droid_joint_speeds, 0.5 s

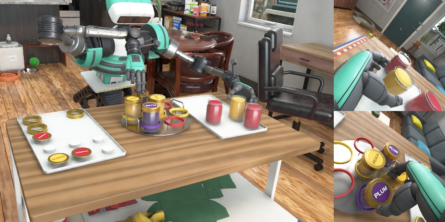R joints 146 52 -111 129 77 -90 100, 489 -166 124, 1 -1 -100, 90 -44 1, 75, tips 15 2 124, 23 93 125, 6 92 125, -10 40 65, -21 39 59. L joints 59 51 -39 89 76 -19 67, 729 204 81, 41 -88 -24, -91 -42 0, 83, tips 15 2 124, 21 -96 126, 4 -95 126, -13 -96 122, -27 -95 107. Torso joints 120. Base. Camera 1612 -965 580, -71 60 -37, 63 77 6

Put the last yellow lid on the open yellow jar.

[0.05, 0.40, -0.13, -0.32, -0.16, 0.03, -0.47, 0.24, 0.000, -0.002, 0.001, 0.000, -0.004, 0.001, 0.000, -0.002, 0.002, 0.000, 0.001, 0.001, -0.001, 0.000, 0.000, 0.01, -0.19, -0.04, -0.12, -0.20, 0.03, 0.07, 0.22, 0.000, -0.014, 0.002, 0.000, 0.011, 0.000, 0.001, 0.011, 0.000, 0.000, 0.010, 0.000, 0.002, 0.016, 0.005, -0.001, 0.000, 0.000, 0.000]
